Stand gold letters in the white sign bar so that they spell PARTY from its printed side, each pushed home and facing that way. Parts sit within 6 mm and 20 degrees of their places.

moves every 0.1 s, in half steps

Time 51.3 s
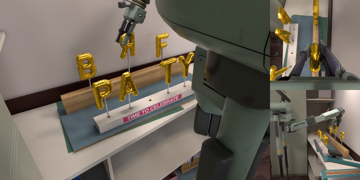C532 R480571459453584472449500586024e568547415

R532478444500514500500
R534494441500534500500e595478444
R529506450497558501500
R524512465497578501500e595478426
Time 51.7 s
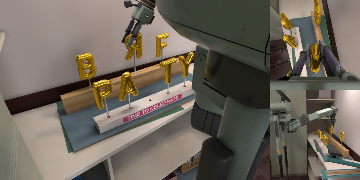C532 R487570449447584488477500597024e586542405

R518514482499590502500e576492437
R513514493500594500500e556504454
R512514499500594500500e534508472
R511514501499596502500e515506487
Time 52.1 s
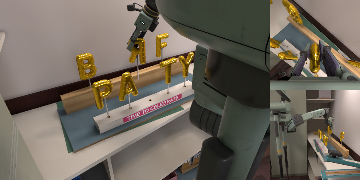C532 R490574447451584523543500590024e598542395

R513514502499598502500e499502502
R515512501500596500500e479490514
R516512499500598500500e462494532
R517512497500598500500e445502548
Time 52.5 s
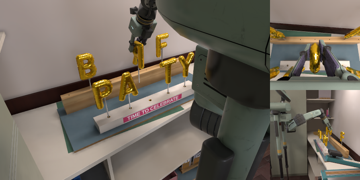C532 R493576447476584549590500543024e596541397

R518514495500600500500e431480544
R520516492499600497500e420446530
R520514487499598497500e416436521
R521512484498598499500
